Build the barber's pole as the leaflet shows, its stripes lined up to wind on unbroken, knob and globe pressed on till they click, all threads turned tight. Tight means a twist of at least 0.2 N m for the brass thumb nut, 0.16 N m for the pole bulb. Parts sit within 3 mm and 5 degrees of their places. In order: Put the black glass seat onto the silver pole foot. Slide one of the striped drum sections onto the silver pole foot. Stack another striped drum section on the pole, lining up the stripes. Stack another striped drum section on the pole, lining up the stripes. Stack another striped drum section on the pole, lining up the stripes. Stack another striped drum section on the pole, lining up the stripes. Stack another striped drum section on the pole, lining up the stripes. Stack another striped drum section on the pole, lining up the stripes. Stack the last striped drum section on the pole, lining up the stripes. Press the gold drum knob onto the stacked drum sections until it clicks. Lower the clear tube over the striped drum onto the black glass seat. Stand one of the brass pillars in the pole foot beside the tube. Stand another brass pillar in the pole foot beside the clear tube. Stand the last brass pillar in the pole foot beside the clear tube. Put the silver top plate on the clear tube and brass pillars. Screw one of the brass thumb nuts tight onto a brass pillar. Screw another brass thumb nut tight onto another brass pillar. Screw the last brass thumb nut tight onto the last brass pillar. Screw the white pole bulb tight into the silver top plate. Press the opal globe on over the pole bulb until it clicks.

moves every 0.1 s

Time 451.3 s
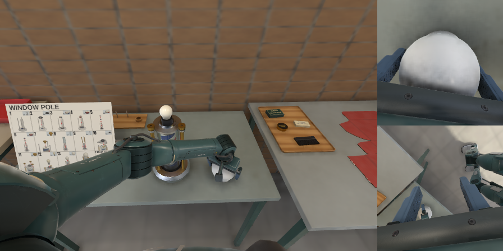C541 R601565270500600500454500411064e604482201 L539665363514596522416500554110e469586318 E522541

hold
hold
L500500500500500500497
hold
L500500500500500499497
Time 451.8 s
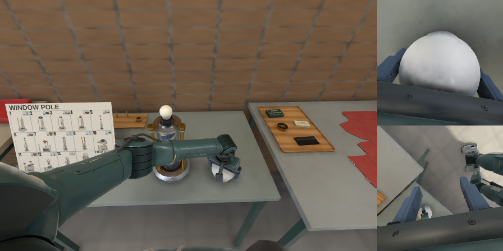C541 R601565270500600500454500411064e604482201 L539665363513597522416499554104e469585318 E522541

hold
L500500500500500500497
hold
L500500500500500500497
hold
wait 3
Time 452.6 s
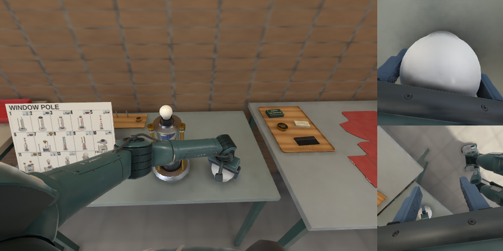C541 R601565270500600500454500411064e604482201 L539665363514597522416500554099e469586318 E522541

L500490500
L498478500
L493462500500502500500
L486451499500505501500
L481444499500506501500
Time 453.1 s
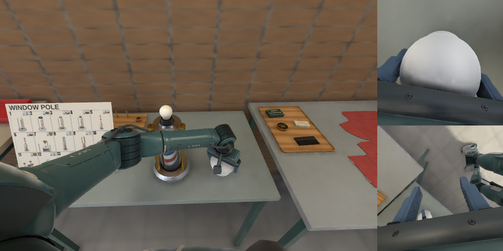C541 R601565270500600500454500411064e604482200 L536650363514596522418499557099e460581323 E522541

L478442498499507500500
L477441498499507500500
L477442499499507501500
L478441499499508500500
L477441499499508500500
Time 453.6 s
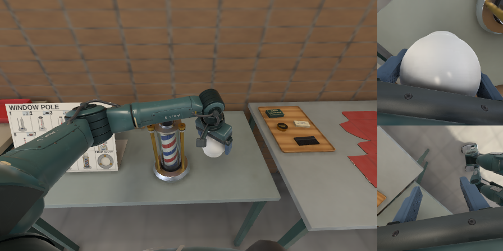C541 R601565270500600500454500411064e604482200 L524620362517597519426499567099e443568329 E522541

L477441499500507500500
L477442498500507501500
L477441498499507501500
L476442499499508500500
L471445499500508500500
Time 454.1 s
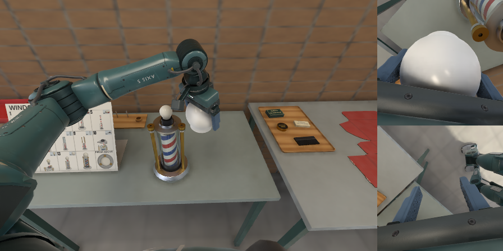C541 R601565270500600500454500411064e604482201 L512589361519597517435499576099e432555331 E522541

L465452498500508500500
L454468497499508500500
L447484497499507500500
L453495497500506500500
L467499498500504500500
